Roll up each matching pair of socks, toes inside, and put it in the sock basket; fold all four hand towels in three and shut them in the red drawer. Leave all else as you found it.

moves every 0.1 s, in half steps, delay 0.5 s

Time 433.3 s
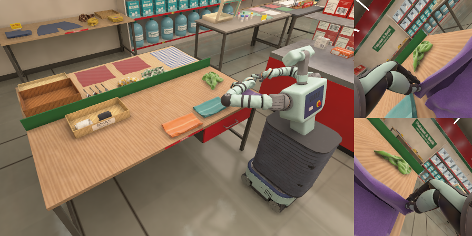C540 R669748662484596521444473578000t513532605i518543606m501541605e755723669 L623749629484596522557527422000t513469605i518458606m501458605e590716548

R521526469e504522493 L523526470e504522498
R518524474e503518495 L520524475e504518501
R515518478e504516493 L515520481
R510512485e503512495 L510512485
R507506490500500500500 L507504490
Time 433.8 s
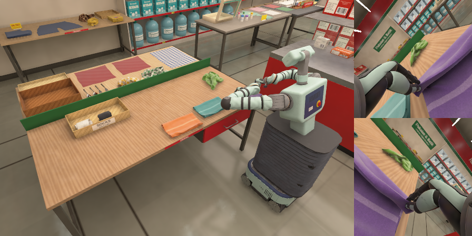C540 R676755652483596523444472578000t513532605i518543606m501541605e757728667 L630755619484596523556528422000t513469605i518458606m501458605e590721546

hold
hold
hold
hold
Rt504530485i497479489m503492495 Lt504468483i497520489m503509494
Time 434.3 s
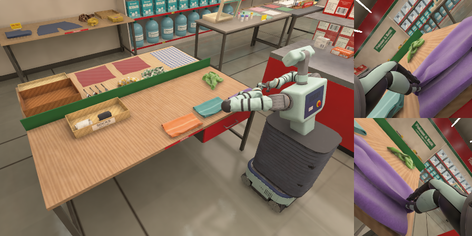C540 R680761647483596524444471577000t513532605i518543606m501541605e758733666 L634761614483596524556529422000t513469605i518458606m501458606e591726545

R501496498498500499500t502514494i499493496m502501498 L501496498498500499500t502484493i499504498m502500498
R502496497497500498500t500495499i500510500m500511500 L502496497497500498500t500503498i499490500m501489500
R502496497497500498500t499488500i499514500m499515500 L502496497497498498500t500511499i499485499m501484500
R502496497497500498500t499486500i499516499m500515500 L502496497497498498500t499513500i499484499m501485500
R502496497497500498500i499510499 L504496498497500498500i500489499
R502496497497500498500t500496500i500503499m500504500 L504496498496500499500t500504500i500496500m501497500
R502496497497500498500i500499500 L501496498497500498500i500501500
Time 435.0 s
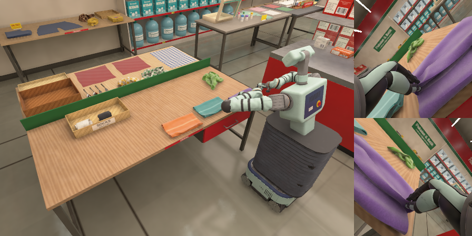C540 R680760647483596523444471577000t514532605i519544606m504543605e758734666 L634761614484596523556528422000t513469605i518456606m502457605e591726545

R502496497497500498500m500499500 L501496498497500498500m500501500
R501494498497500498500 L502496497497500498500
hold
hold
hold
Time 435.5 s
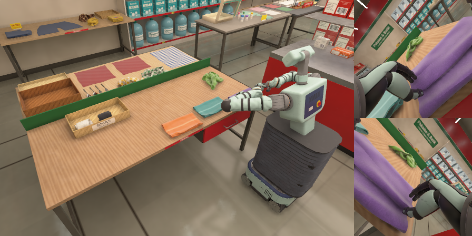C540 R680760646485597520443475578028t512519604i517560605m504560605e758733666 L634761613485597520557524422028t512480604i517440605m504440605e591725546

R501496498497500498500t500498500i500502500m500502500 L500494500497500498500t500502500i500498500m500498500
R498494499493500496500 L499494502493500496500
R496494502490500493500 L498494503492500494500
R497492505487500491500 L498492506488500492500
R496490507485500490500 L497490508485500490500
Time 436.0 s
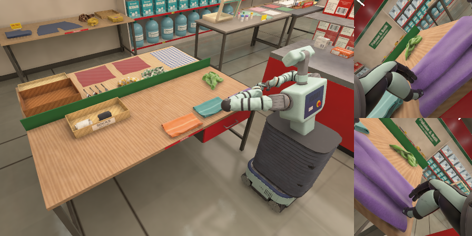C540 R680760646487598518443478579027t513520604i518559605m503559605e758732666 L634761613487598517557522421026t513480604i517442605m504441605e591725545

R496490507485500490500 L497490508483500489500
R496492507486500488500 L496492507485500490500
R497492505487500491500 L497492505488500489500
R498492503490500493500 L498492503490500490500
R499492502492500494500 L499492502492500494500
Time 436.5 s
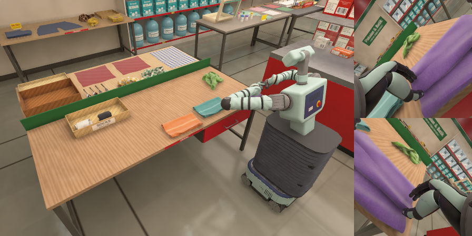C540 R680759647493599509442489580031t512518604i518561605m503561605e757730667 L634760614493599509559512420030t513482604i517440605m504439605e591722546

L500494500
hold
hold
R501498498497500498500 L498498503497500498500
R500498500492500494500 L494498508493500496500
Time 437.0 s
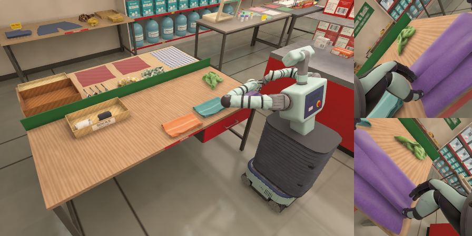C540 R679758648502600497441504581031t512518604i518561605m503561605e755725668 L633758615502600497559496419030t513482604i517440605m504439605e590718547

R498498503488500492500 L492498512488500492500
R498500503485500490500 L490498515485500490500
R498506503483500489500 L490502515485500487500
R498510503482500488500 L492508512483500486500
R500510500485500490500 L497510505485500490500
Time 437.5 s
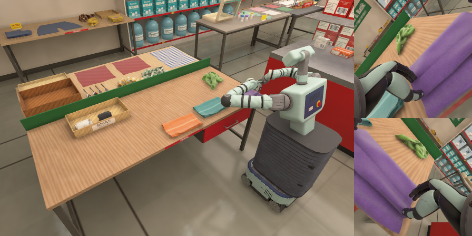C540 R679758648504600494441507581031t512518604i518561605m503561605e755724669 L632758616504600494559492419030t513482604i517440605m504439605e590717548

R502508497490500493500 L501508498490500493500
R508502488496500495500 L509504487495500497500
R513498480 L517498475
R518496474500500500500 L524496468
R522496471 L527496463
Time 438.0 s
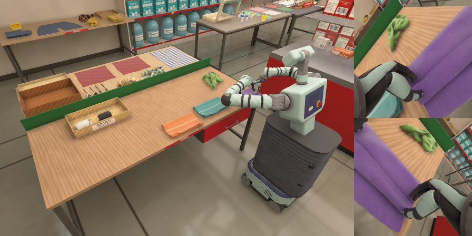C540 R678760649514597479443526578031t512518604i518561605m503561605e754723669 L630760619515597479557474422030t513482604i517440605m504439605e591716550

R521496473 L526496465
R518496474e503502499 L524496468
R518496474e503504499 L522496467
R519496472 L524496465
R519494472 L524496468
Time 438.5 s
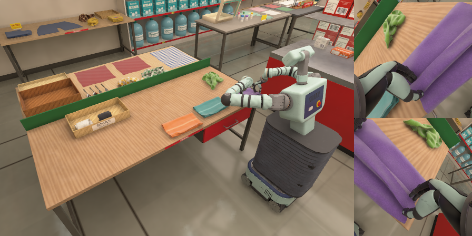C540 R681761645517596476444529577031t512518604i518561605m503561605e754722669 L634761614517596476556471423030t513482604i517440605m504439605e591716550

R518494474 L523494470
R518494476 L519494472
R517492478 L517494475
R512486482498500499500 L515488481498500499500
R510480485495500497500 L512480486495500497500
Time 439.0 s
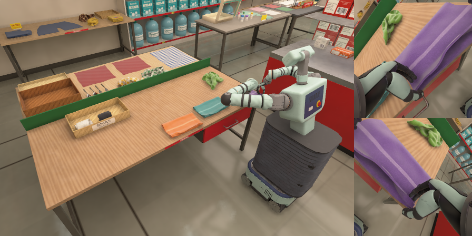C540 R686761638517596476444529577031t512518604i518561605m503561605e755721669 L640761605517596476556471423030t513482604i517440605m504439605e590713548

R508474488495500497500 L508474488495500497500
R507470490495500497500 L506470492495500497500
R506472492 L505472496
R503478495498500499500e497492501 L504478498498500499500
R502488497498500499500 L501488498498500499500
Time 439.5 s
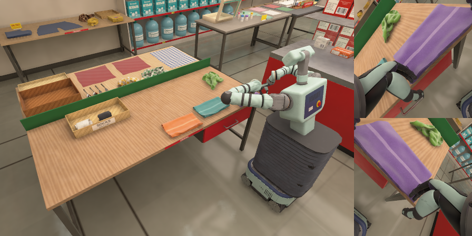C540 R690759632518595475444530577031t512518604i518561605m503561605e755718670 L645759599518595476556470423030t513482604i517440605m504439605e589711548

hold
R500496500 L501496498
hold
R500496500 L500496500
R494488506502500501500 L494488506502500501500
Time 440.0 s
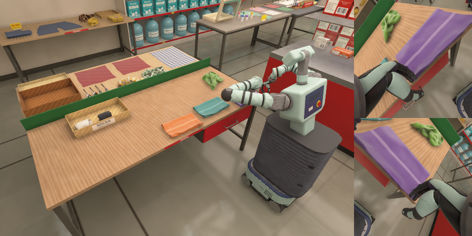C540 R692753630520594472445534576031t512518604i518561605m503561605e754711671 L646753597520594473555466424030t513482604i517440605m504439605e589705548

R487478513503500502500 L485478512503500502500
R475468522505500503500 L474468521505500503500e497496491
R468460529507500504500 L464460529507500504500
R459458535507500504500 L456458533507500504500
R454460539508500506500 L453460538508500506500
